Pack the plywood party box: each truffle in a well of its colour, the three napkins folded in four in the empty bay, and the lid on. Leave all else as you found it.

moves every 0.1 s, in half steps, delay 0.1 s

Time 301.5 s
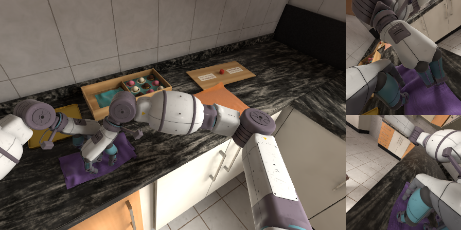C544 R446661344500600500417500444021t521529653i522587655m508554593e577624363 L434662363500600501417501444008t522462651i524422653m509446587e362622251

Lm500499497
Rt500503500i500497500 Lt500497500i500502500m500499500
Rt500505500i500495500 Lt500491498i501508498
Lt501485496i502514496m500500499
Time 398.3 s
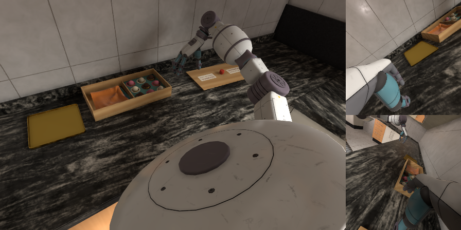C544 R529638481500600500412500453119t521486652i533627655m509630654e600610403 L381639318501600500548500412021t521471653i522413655m508446593e369611184

B502468499
B502466500
B503465500
B503463500
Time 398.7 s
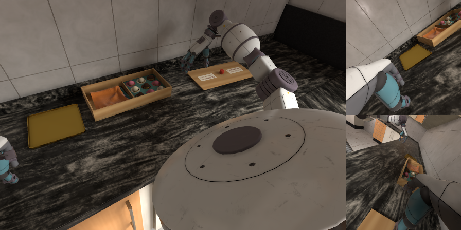C544 R541638488500600500412500453119t521486652i533627655m509630654e611610410 L392639325501600500548500412021t521471653i522413655m508446593e380611191

B502462499
B502461499
B503461499
B503462500
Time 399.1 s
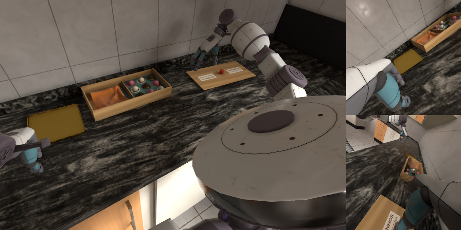C544 R555638497500600500412500453119t521486652i533627655m509630654e626610419 L406639334501600500548500412021t521471653i522413655m508446593e394611200

B502463500
B502464500
B502465500
B502468500
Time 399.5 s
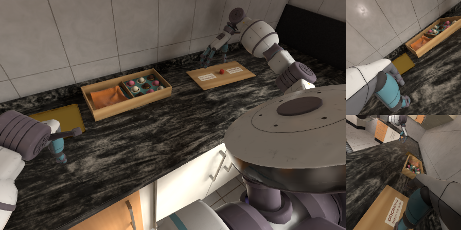C544 R569638505500600500412500453119t521486652i533627655m509630654e639610427 L420639343500600500548500412021t521471653i522413655m508446593e408611209

B502470499
B502473499
B502476500
B502480500
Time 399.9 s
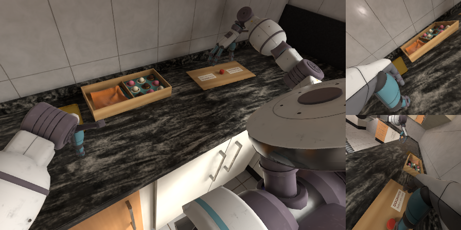C544 R581638512500600500412500453119t521486652i533627655m509630654e651610434 L431639350500600500547500412021t521471653i522413655m508446593e419611216

B501484500
B500488500
B500492500
hold
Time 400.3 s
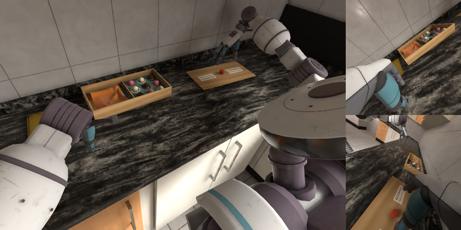C544 R587638516500600500412500453119t521486652i533627655m509630654e657610438 L438639354500600500547500412021t521471653i522413655m508446593e425611220

hold
hold
hold
hold
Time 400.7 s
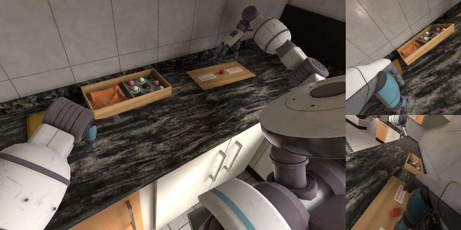C544 R588638516500600500412500453119t521486652i533627655m509630654e658610438 L438639354500600500547500412021t521471653i522413655m508446593e426611220

hold
hold
hold
hold
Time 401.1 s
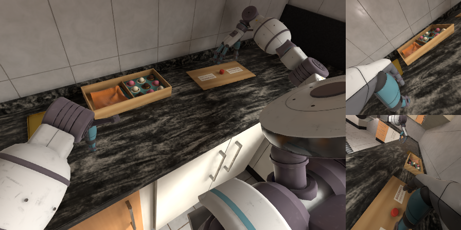C544 R588638517500600500412500453119t521486652i533627655m509630654e658610438 L438639354500600500547500412021t521471653i522413655m508446593e426611220

hold
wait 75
R500504500500504500500t500508501i501498500m500496500
R498508500500508500500t500511501i501494500m500493500
R500514500500512500500t500513501i500492500m500490500
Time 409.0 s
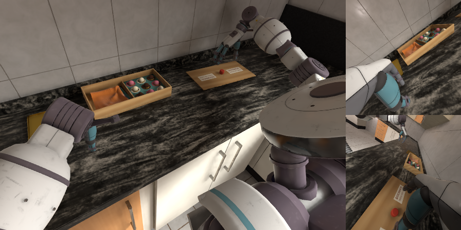C544 R588638517500600500411500455115t522491653i533624656m509628654e658610438 L438639354500600500547500412021t521471653i522413655m508446593e426611220

R498518500500514500500t500511500i500493499m500489500
R498520500500516500500t500511500i500493499m500489500
R498518500500518500500t500511500i500492499m500489500
R498518498500518502500t500512500i500491500m500489500
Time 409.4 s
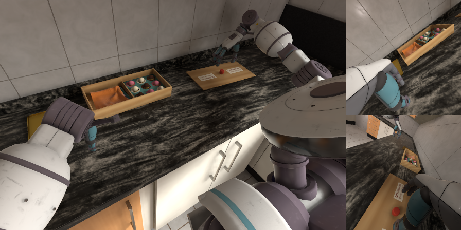C544 R587642517501600500406500465088t522505653i533614655m509614654e662613437 L438639354500600500547500412021t521471653i522413655m508446593e426611220

R498518498500516502500t500512500i500490500m500489500
R498520500500516500500t500504500i500489500m500489500
R498518500500518500500t500503500i500491500m500495500
R498520500500518500500t500502500i500496500m500495500
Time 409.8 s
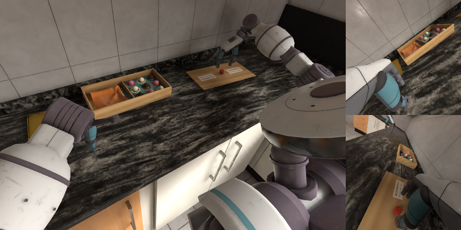C544 R587646517501600500403501477065t522516653i533601655m509601654e667615435 L438639354500600500547500412021t521471653i522413655m508446593e426611220

R498518500500516502500i500497500
R498518500500514502500
R500514500500512500500t500512499i500492499m500494499
R498510498500510500500t499500500i500499500m501500500
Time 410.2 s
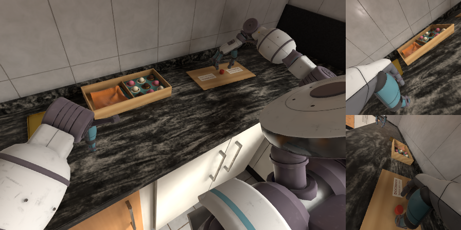C544 R586650517500600499401500489059t522518653i533597655m509598654e672617434 L438639354500600500547500412021t521471653i522413655m508446593e426611220

R498508500t500499500i500501500
R500504500500502500500
R500502500m500501500
Rt500499500
hold
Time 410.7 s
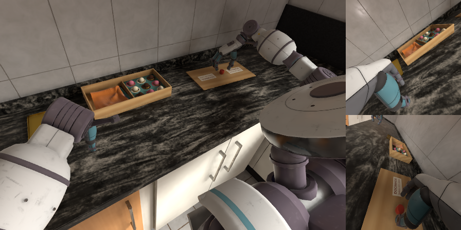C544 R586651517500600499400500493057t521519653i533597655m509598654e673618433 L438639354500600500547500412021t521471653i522413655m508446593e426611220

hold
R502508502
R503516505
R503520505
R503518504
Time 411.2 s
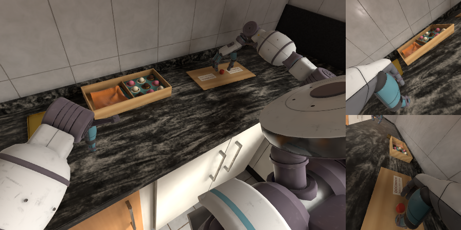C544 R586653517500600499400500493058t521519653i533597655m509597654e673619433 L438639354500600500547500412021t521471653i522413655m508446593e426611220

R502518502
R502516500
R500510498
R500504500
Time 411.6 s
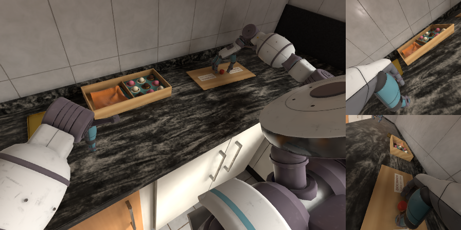C544 R587657517500600499400500493058t521519653i533597655m509597654e673620433 L438639354500600500547500412021t521471653i522413655m508446593e426611220

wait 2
Rt500502500i500498500m500498500
Rt500505500i500495500m500495500
Rt500509500i500492500m500492500
Rt500511500i500490500m500490500
Rt500511500i500489500m500489500
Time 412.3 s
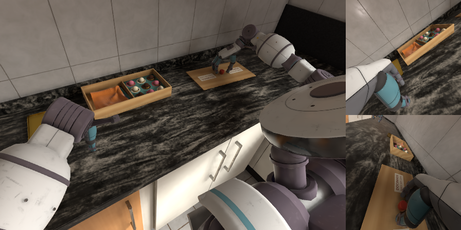C544 R587657517500600499400500493049t521523653i533592655m509593654e673620433 L438639354500600500547500412021t521471653i522413655m508446593e426611220

Rt500510500i500489500m500489500
Rt500508500i500495500m500495500
Rt500503500i500496500m500495500
Rt500501499m500499499
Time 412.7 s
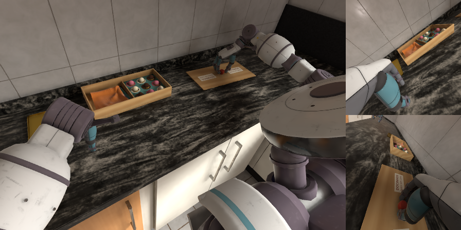C544 R587657517500600499400500493025t522535653i533580655m509581654e673620433 L438639354500600500547500412021t521471653i522413655m508446593e426611220

Rt501510497i499495498m499495498
Rt502519494i499491497m499492496
Rt502523493i499490497m499491497
Rt502525491i499488496m500490496
Ri498488496
Rt502525492i498486496m500488496
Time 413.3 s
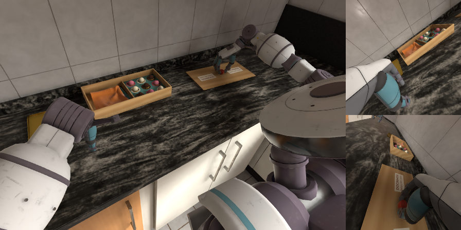C544 R587657518500600499400500493019t522538652i534578654m509578653e673620433 L438639354500600500547500412021t521471653i522413655m508446593e426611220

Rt502523492i498487496m499489496
Rt501521493i498488496
Rt501519494i498490497m500492497
Rt501516496i498491498m500493498
Rt501514496i498492498m500494498
Rt500512497i499493498m500495498
Rt500510497i499494498m500496498
Rt500509498i499495498m500497499
Rt500508498
Rt500509498
Rt500511497i499494498
Rt500512496i499493498m500495498
hold
R500492500t500513496
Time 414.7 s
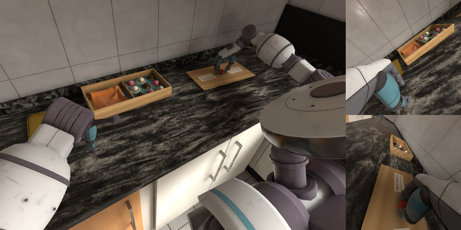C544 R587657518500600499400500493020t522537652i534578654m508577654e673620433 L438639354500600500547500412021t521471653i522413655m508446593e426611220

R500484500t501515496i499491498m500494498
R500476498t501518495i498490497m500493497
R500474498
R500472498i498490497m500492497
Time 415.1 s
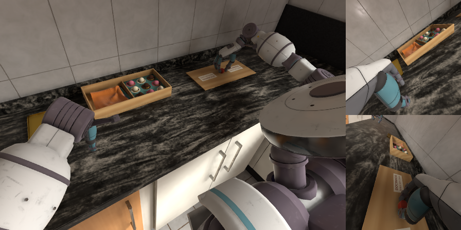C544 R587655517500600499400500493019t521538652i534577654m509578654e673619433 L438639354500600500547500412021t521471653i522413655m508446593e426611220

R498476500t502515496i499491497
R498484500t501514497m500493498
Rt501513497i499492498m500494498
Rt501513497i498493498
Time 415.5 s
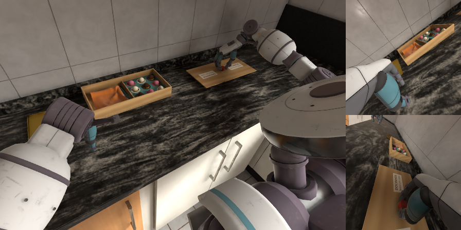C544 R587651518500600499400500493019t521537653i534577654m509577654e673618433 L438639354500600500547500412021t521471653i522413655m508446593e426611220

Rt501511497i498494498m500495498
R500494498t501508498i499495499m500497499
R493484495t501506499i499496499
R484472493502500500500m500498499
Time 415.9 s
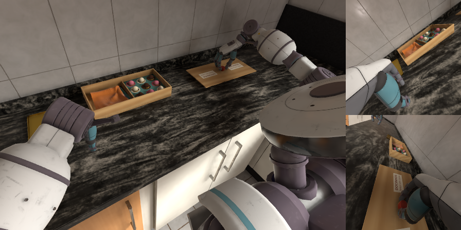C544 R586651517500600499400500493020t521537653i534577655m509578654e673618433 L438639354500600500547500412021t521471653i522413655m508446593e426611220

R473458487t501505499i499496499
R466448482502500502500t501504499i499497499m500499499
R464450481502500502500t500498501i501504501m500502501
R462456481502500502500
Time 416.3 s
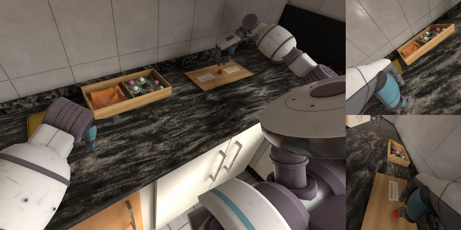C544 R580641515500600501400500493014t522541652i533574654m509576653e671615434 L438639354500600500547500412021t521471653i522413655m508446593e426611220

R455466478
R450478475i500501500
R444490473e485490505
R441496471
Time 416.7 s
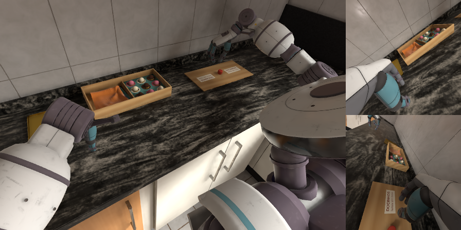C544 R571635510499600502400499493020t521538653i534578655m509578654e668613435 L438639354500600500547500412021t521471653i522413655m508446593e426611220

R439498469
R441500471
R439502471
R439502469
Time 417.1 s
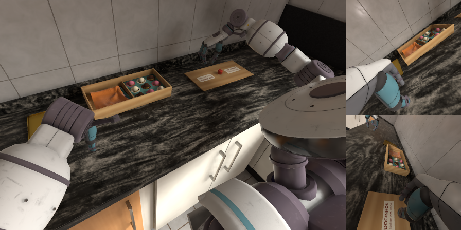C544 R558635503499600502400500493020t521538653i534578655m509578654e664612436 L438639354500600500547500412021t521471653i522413655m508446593e426611220

R439500469
R439498469
R441498469
R441500469502498500500
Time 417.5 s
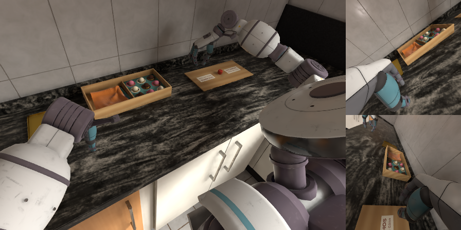C544 R544635497499600502400500493020t521538653i534578655m509578654e658612438 L438639354500600500547500412021t521471653i522413655m508446593e426611220

R439500469
R439500469
R439500469
R441500471e465490507
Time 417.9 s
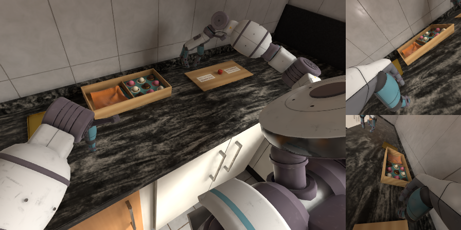C544 R531635490500600503400500492020t521538653i534578655m509578654e651611440 L438639354500600500547500412021t521471653i522413655m508446593e426611220

R441500471
R441500469
R439500469
R439500471
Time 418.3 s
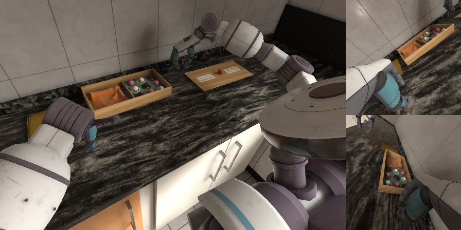C544 R518635484500600502400500492020t521538653i534578655m509578654e643610441 L438639354500600500547500412021t521471653i522413655m508446593e426611220

R439500469
R439500469
R439498469
R439498469
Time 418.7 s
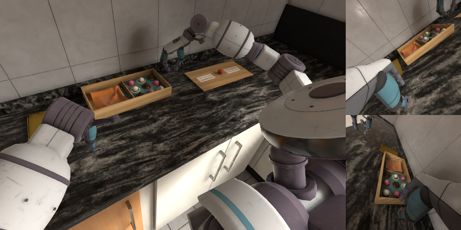C544 R505635477500600502400500492020t521538653i534578655m509578654e633609442 L438639354500600500547500412021t521471653i522413655m508446593e426611220

R441500469
R441500471
R439500469
R439500469
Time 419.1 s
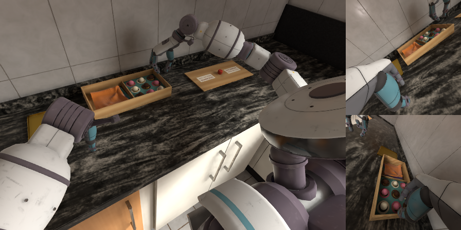C544 R492634471500600502400500492020t521538653i534578655m509578654e623608442 L438639354500600500547500412021t521471653i522413655m508446593e426611220

R439500469
R441500469500498502500e454490495
R441500469
R439498471
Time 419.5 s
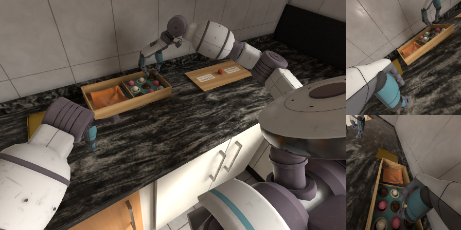C544 R479635464499600502400500491020t521538653i534578655m509578654e612607441 L438639354500600500547500412021t521471653i522413655m508446593e426611220

R439500469500500500500
R439502469
R439500469
R441500471
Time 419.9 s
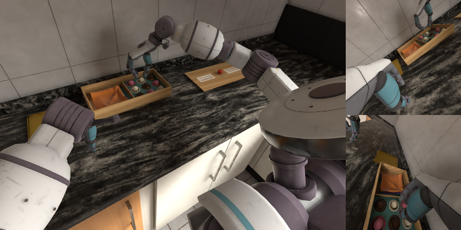C544 R466635458500600502400500491020t521538653i534578655m509578654e601605439 L438639354500600500547500412021t521471653i522413655m508446593e426611220

R450506473
R459512478
R470512484
R480510490
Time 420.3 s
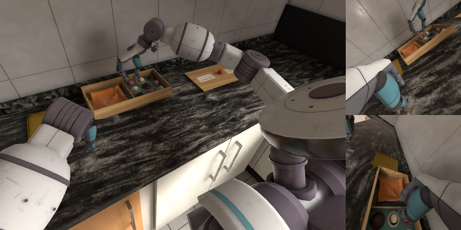C544 R455636452500600502400500491020t521538653i534578655m509578654e591605436 L438639354500600500547500412021t521471653i522413655m508446593e426611220

R491506494
hold
hold
hold
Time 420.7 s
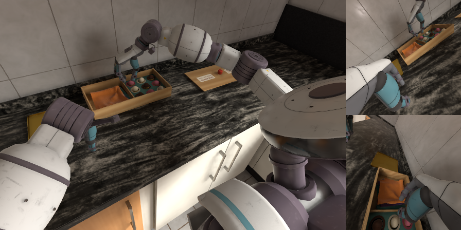C544 R454637451499600502400500491020t521538653i534578655m509578654e588605436 L438639354500600500547500412021t521471653i522413655m508446593e426611220

R518502511t500499500i500501500m500501500
R539502521t500495500i500505500m500505500
R564500534t500492500i500508500m500508500
R580498541498498500500t500489500i500511500m500511500
